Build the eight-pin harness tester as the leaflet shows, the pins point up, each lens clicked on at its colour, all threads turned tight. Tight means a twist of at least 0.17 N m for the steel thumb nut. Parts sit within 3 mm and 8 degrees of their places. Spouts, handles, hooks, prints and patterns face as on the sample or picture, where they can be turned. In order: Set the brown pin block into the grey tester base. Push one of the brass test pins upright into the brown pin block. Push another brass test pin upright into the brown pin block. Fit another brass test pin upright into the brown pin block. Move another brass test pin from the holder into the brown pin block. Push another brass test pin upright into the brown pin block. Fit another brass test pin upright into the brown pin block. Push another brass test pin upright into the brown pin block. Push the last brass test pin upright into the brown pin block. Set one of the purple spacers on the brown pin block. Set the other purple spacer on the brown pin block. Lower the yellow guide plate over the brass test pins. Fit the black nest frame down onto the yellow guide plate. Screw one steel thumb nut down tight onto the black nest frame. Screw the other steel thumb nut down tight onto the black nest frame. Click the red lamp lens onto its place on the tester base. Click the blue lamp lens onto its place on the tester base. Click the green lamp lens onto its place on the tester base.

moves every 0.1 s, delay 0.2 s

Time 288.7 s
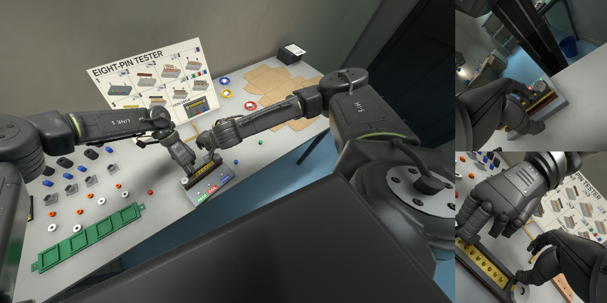C559 R485635335500600499426501568040t516514604i520567605m506567605r492534555l482532549e573567333 L466637317501600500428501570043t513488605i520433605m505432605r492466555l482467550e416555284

R518501494t496497500 Lm501498502
R515501487t498495501
R507500482t500495501 Lm501498502
R499500480t501494501
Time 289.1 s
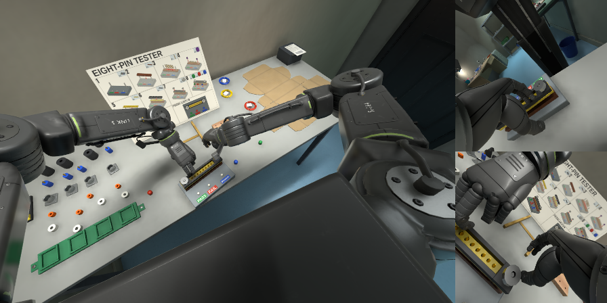C559 R491636336500600499426501567038t509516604i520567605m506567605r492534555l482532549e579566331 L466637317501600500428501570042t513488605i520434605m505432605r492466555l482467550e416555284

R490500482t503495501 Li500500501
R483500487t505498500 Lm500498502
R479500495t507501500 Lm500498502
R479500504t506504500e480501507
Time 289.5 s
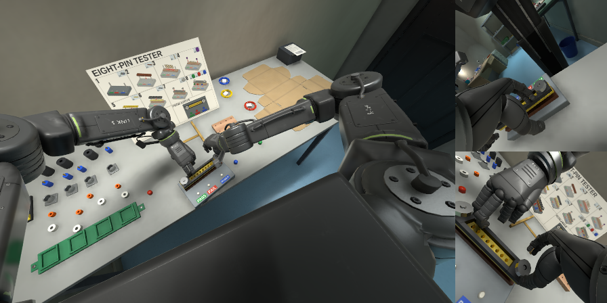C559 R491636330500600499426501567046t507508604i520567605m506567605r492534555l482532549e579568330 L466637317501600500428501570042t513488605i520434606m506433605r492466555l482467550e416555284

R484500513t504507500e486497506 Li500499500
R491500518t501508500e493494504
R501500519t499508500
R509500517t496506500 Li501499499m500499501
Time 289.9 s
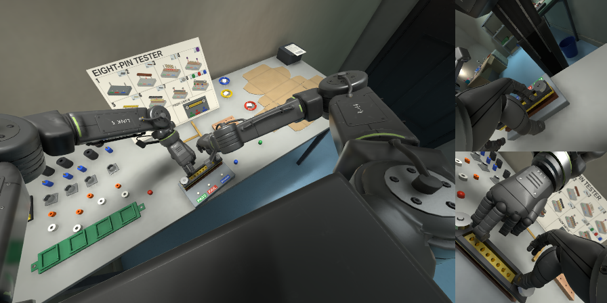C559 R485636332501600499426501567046t517508605i520567605m506567605r492534555l482532549e573568332 L466637317501600499428501570042t513488605i520434606m505433606r492466555l482467550e416555284

R516500511t495503500
R519500504t494500500
R518500494t495497500 Lm500500502
R515500487t496495500
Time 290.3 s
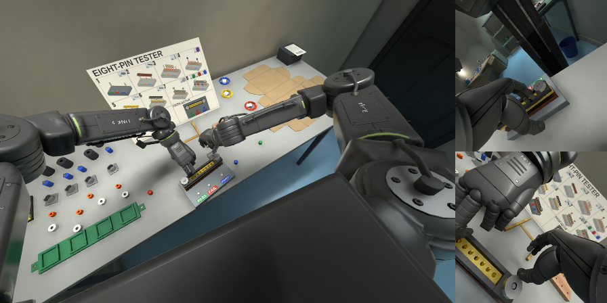C559 R488636337500600499426501567036t515518604i520567605m506567605r492534555l482532549e575567332 L466638317501600499428501570043t513488605i520433605m505432605r492466555l482467550e416555284

R507501482t499493500
R499500480t501492500
R490500482t503493500
R483500487t505496501
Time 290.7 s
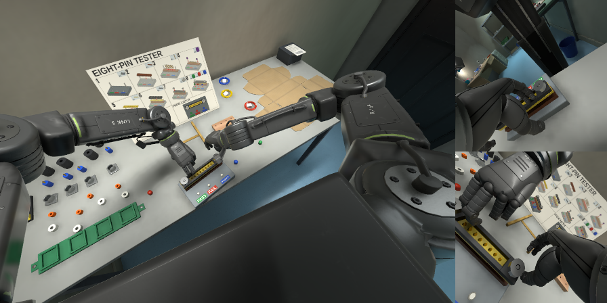C559 R493636333500600499426501567040t508515604i520567605m506567605r492534555l482532549e580567330 L466637317501600499428501570042t513488605i520433605m505433605r492466555l482467550e416555284

R479500496t506500501e479502508
R479500504t505503501
R485500513t504506500
R492500518t501509500
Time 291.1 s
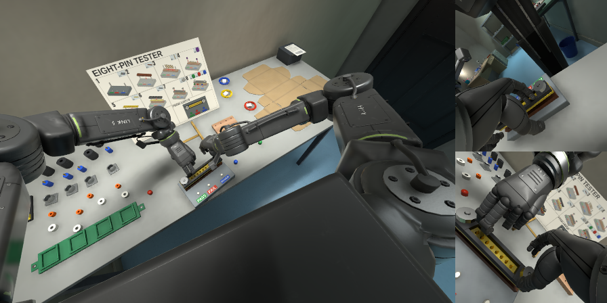C559 R488636330500600499426501567050t512504604i520567605m506567605r492534555l482532549e576569331 L466637317501600500428501570042t513488605i520433605m505433605r492466555l482467550e416555284

R501500519t499508500 Lm501500502
R509500518t496507500 Lm501500502
R518500514t493504500
R522501510t493501500
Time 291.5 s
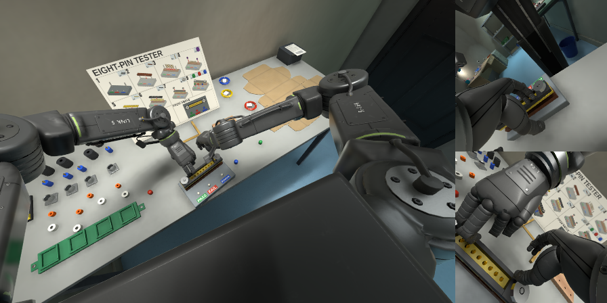C559 R486636335501600499426501567041t519513605i520567605m506567605r492534555l482532549e573568333 L466637317501600500428501570043t513488605i520433605m505433605r492466555l482467550e416555284

R517500505t494498500
R509500502t498497500
Rt500496500
Rt501497500
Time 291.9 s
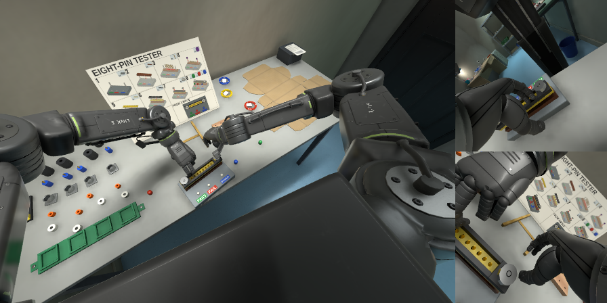C559 R491636338500600499426501567039t511516604i520567605m506567605r492534555l482532549e579566331 L466637317501600500428501570042t513488605i520433605m506433605r492466555l482467550e416555284

Rt501498500
Rt501499500
hold
R499500499
R498500499
Lm500500502
hold
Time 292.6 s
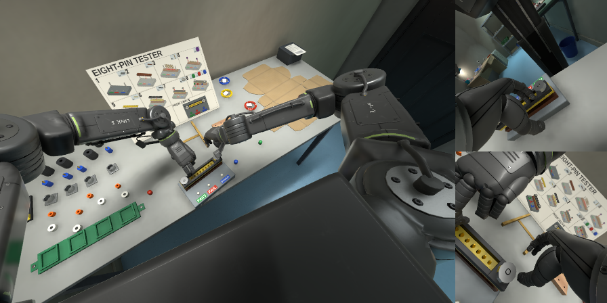C559 R492636338500600499426501567042t512512604i520567605m506567605r492534555l482532549e580566331 L466637317501600500428501570042t513488605i520433605m506433605r492466555l482467550e416555284

hold
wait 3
R503499490
R505499481
R503499476e502504498
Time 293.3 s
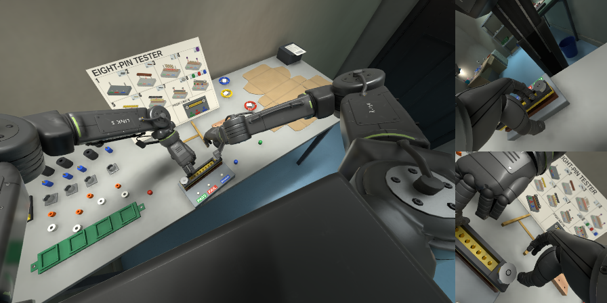C559 R492636338500600499426501567042t512512604i520567605m506567605r492534555l482532549e580566331 L466637317501600500428501570042t513488605i520433605m505433605r492466555l482467550e416555284

R498500477e496503501
R489500481t503499500
R483501487t504501500
R479500496t505502500
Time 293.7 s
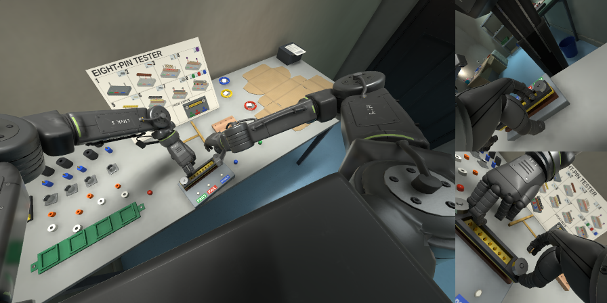C559 R492636331500600499426501567043t509511604i520567605m506567605r492534555l482532549e580567330 L466637317501600500428501570042t513488605i520433605m506433605r492466555l482467550e416555284

R480500505t504504500
R485500513t503506500 Lm500500502
R491500518t500506500
R500500519t498506500
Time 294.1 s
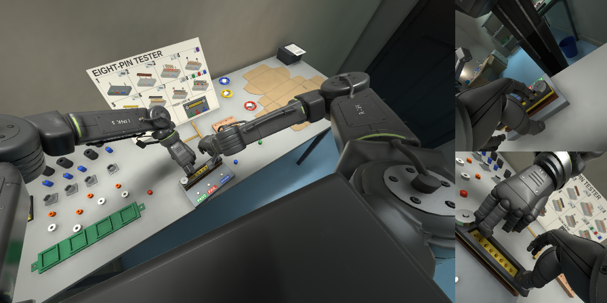C559 R486636330500600499426501567046t515508604i520567605m506567605r492534555l482532549e574569332 L466637317501600500428501570042t513488605i520433605m505433605r492466555l482467550e416555284

R509500517t495504500
R516500511t494502500
R520500503t494499500 Lm500500501
R518501494t495496500
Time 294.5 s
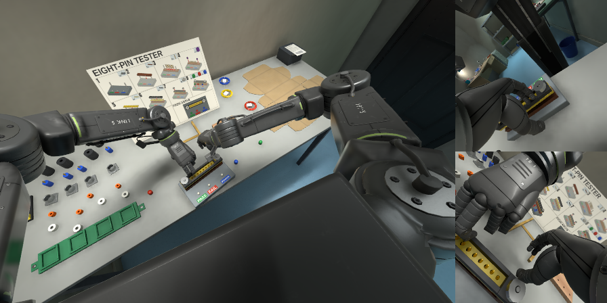C559 R487636336500600499426501567037t516517604i520567605m506567605r492534555l482532549e574568332 L466637317501600500428501570042t513488605i520433605m505433605r492466555l482467550e416555284

R515501486t497494500e514499495
R507501482t499493501e505500498
R499500480t501493501 Li499500501m500500502
R490500482t503494501
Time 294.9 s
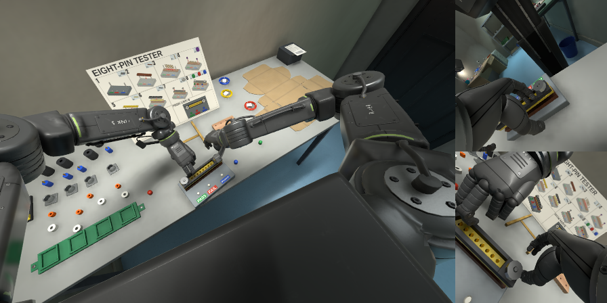C559 R493636334500600499426501567038t509516604i520567605m506567605r492534555l482532549e580567330 L466637317501600499428501570042t513488605i520433605m505433605r492466555l482467550e416555284

R483500487t505497500 Li499501501
R480500496t505500500
R480500504t505502500
R485500513t506506500
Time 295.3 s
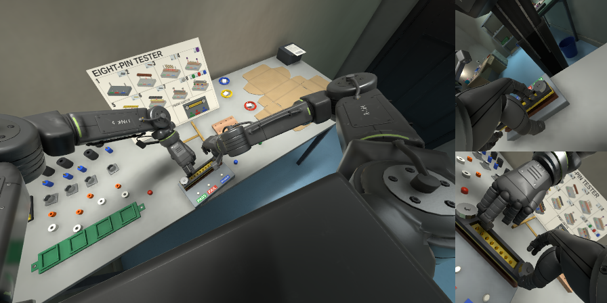C559 R490637329500600499426501567048t509506604i520567605m506567605r492534555l482532549e578569331 L466637317501600499428501570042t513488605i520434606m505433605r492466555l482467550e416555284

R490499518t505509500 Li499500500
R499499520t503513500
R506499519t498516500
R514500515t495519500 Li500499499m501499501
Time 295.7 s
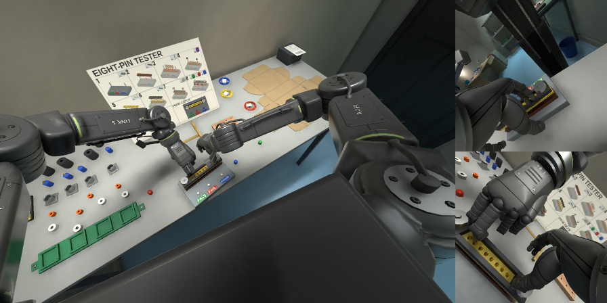C559 R485637333501600499426501567054t519500604i520567605m506567605r492534555l482532549e573569333 L466637317501600499428501570042t513488605i520434606m505434605r492466555l482467550e416555285

R518500510t491521500
R520500502t486523500e518494495
R518500495t480522500
R514501487t476519499
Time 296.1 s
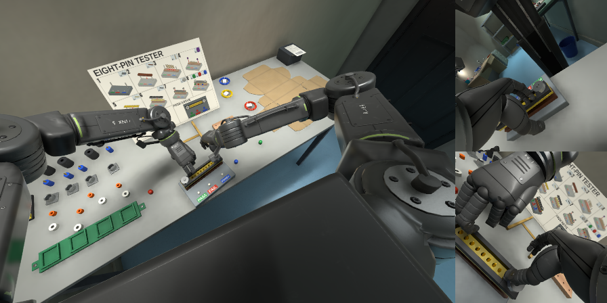C559 R489637336500600499426501568049t534505603i520567605m506567605r492534555l482532549e577568332 L466638318501600500428501569042t513488605i519433605m505434605r492466555l482467550e417555285

R510501484t474513499 Li500500501m502499502
R507501487500499500500t473507499
Rt475499500
Rt476492500 Li500501500
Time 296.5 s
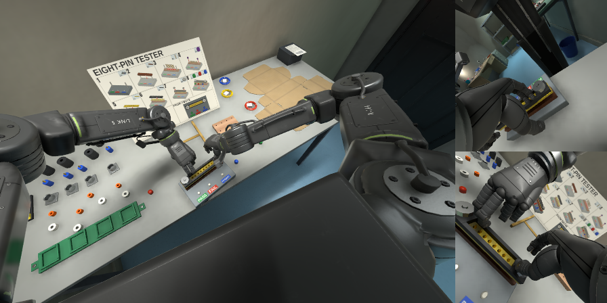C559 R493636330500600499426501568027t527527602i520567605m506567605r492534555l482532549e581568331 L467637317501600500428501569043t513488605i520433605m505433605r492466555l482467550e417555285

Rt475489500 Lm501500501
Rt473486500
Rt475489498
Rt487494498
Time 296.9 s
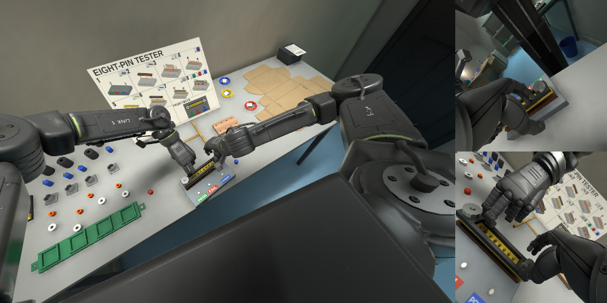C559 R493636328500600499426501568036t513518603i520567605m506567605r492534555l482532549e581569330 L467637317501600500428501569042t513488605i520433605m506433605r492466555l482467550e417555285

Rt509496502 Lm499499502
Rt516498503
Rt516500503 Lm499499502
Rt509501501 Lm499499502
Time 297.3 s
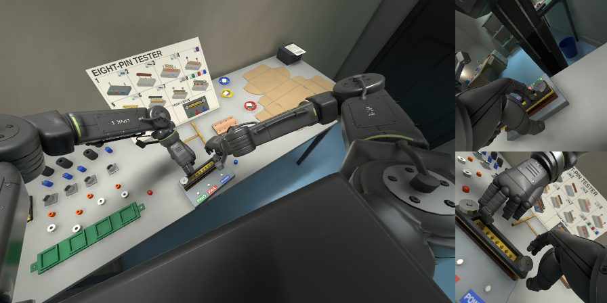C559 R493636329500600499426501567043t499512603i520567605m506567605r492534555l482532549e581568329 L466637317501600499428501570042t513488605i520433605m507434605r492466555l482467550e416555284

hold
Lm498498502
Rt501500500
hold
R500500499t500503500i500497500m500497500
R501501498500496500500t500502500i500499500m500499500
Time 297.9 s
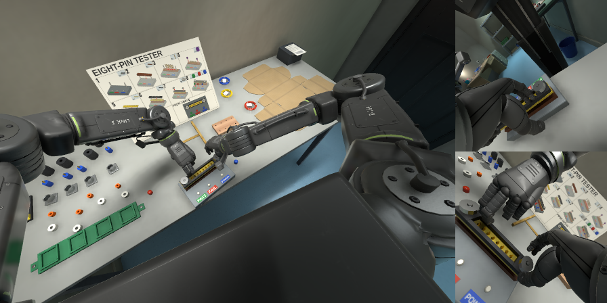C559 R494636329500600499426501567042t512512604i520567605m506567605r492534555l482532549e581568330 L466637317501600499428501570042t513488605i520434605m505434605r492466555l482467550e416555284

R502501497500492500500t501508499i500496499m499496499r500500499l501501500
R502501497500486500500t500501500i500499500m500499500r501500500
R502501498500482500500t500506500i500496500m500496500r500500499
R501500499500480500500t500499501i500499501m500499501r500500501l500500501
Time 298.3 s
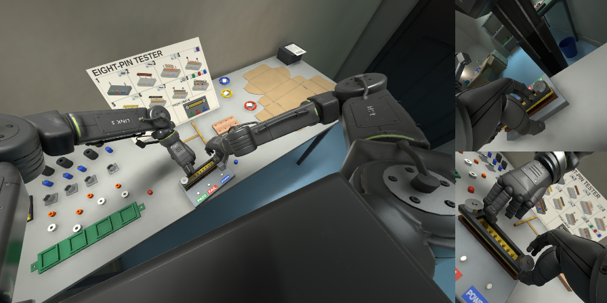C559 R494637328500600499422501563035t513516604i520564605m505564605r492534555l482533549e582568329 L466637317501600499428501570042t513488605i520433605m505434605r492466555l482467550e416555284

R501500500500479500500t500504500i500498500m500498500r499500500e503485502
R500499500501479500500t500498500 Lm499497502
R500500499500478500500
R499500499500479500500
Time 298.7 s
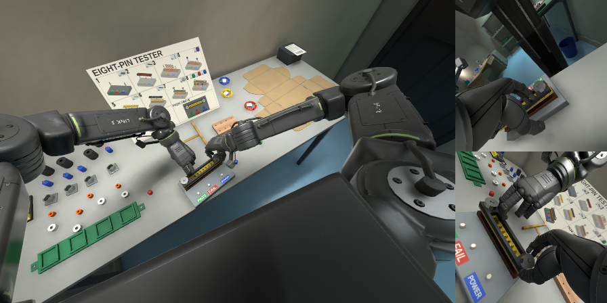C559 R494637328500600499410501543031t513518605i520562605m505562605r491534555l482533550e584564329 L466637317501600499428501570042t513488605i520434605m505434605r492466555l482467550e416555284

R499500499500479500500i500501500
R500500500500479500500 Li501500501
R500499500500480500500
R500499501500486500500 Li501500500
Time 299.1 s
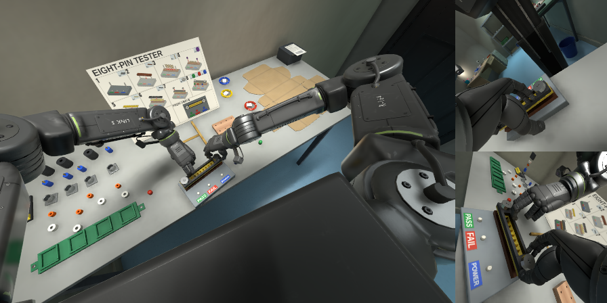C559 R494637328500600500402501519033t513516604i520562605m505562605r491534555l482533550e583559331 L466637317501600499428501570042t513488605i520433605m505434605r492466555l482467550e416555284

hold
Lm500497501
R500500498500499500500
hold
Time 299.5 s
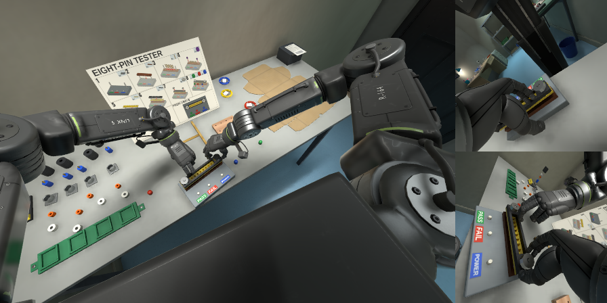C559 R495637328500600500400500503033t513516604i520562605m505562605r491534555l482533550e580553333 L466637317501600499428501570042t513488605i520433605m505433605r492466555l482467550e416555284

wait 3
Li499501500m501498502
hold
hold
R499500500t500505500i500496500m500495500
hold
Rt500505500i500496500
Rt500504500i500496500m500495500
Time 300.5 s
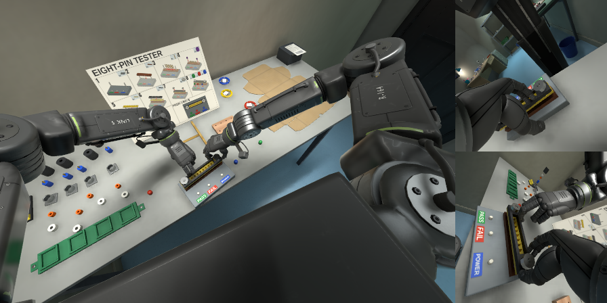C559 R494637328500600500400500503032t513517604i520562605m505561605r491534555l482533550e580553333 L466637317501600499428501570042t513488605i520434605m505433605r492466555l482467550e416555284

Rt500504500i500496500
Rt500499500i500495500m500499500
Rt501513496i499494498m500494497l500500499
Rt503527489i498488496m499488494r500500497l500500498
Rt504532486i498486495m499485493l501500498
Rt503525490i498488496m499489495l501500498
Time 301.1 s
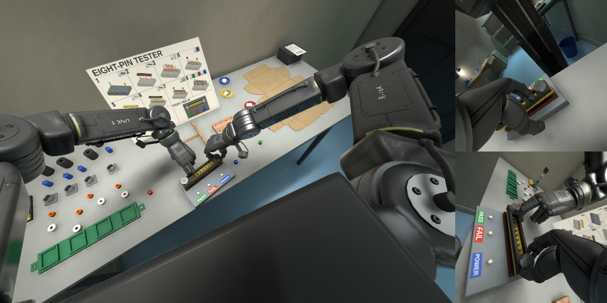C559 R494637328500600500400500503022t513521605i520556606m505556605r491534555l482533550e580552333 L466637317501600500428501570042t513488605i520434605m505433605r492466555l482467550e416555284

Ri498487496m500488495r500500498l501501498
R499499499500502500500r500500498 Lm500497502
R499500499500508500500r500500498l500500498 Li499500501
R499500499500516500500
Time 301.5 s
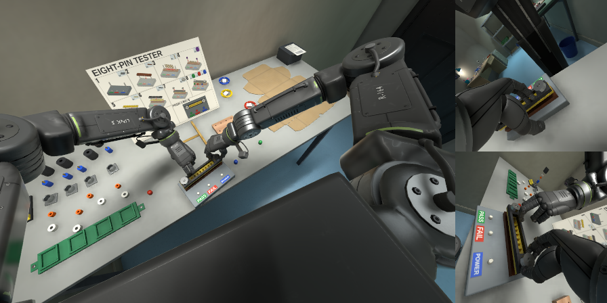C559 R494637328500600500400500503019t513524604i520556605m505555604r491534552l482533548e580553333 L466637317501600499428501570042t513488605i520434605m505433605r492466555l482467550e416555284

R499500499501523500500t502525490r500500498l500500498
R500500499501527500500t503529488i498486496m499487495r500501498
R499499500501530501500t504532486i498484495m499485494r500501498l500501498
R499499500500532501500t505535483i498482493m499483492r500501498 Li500499500
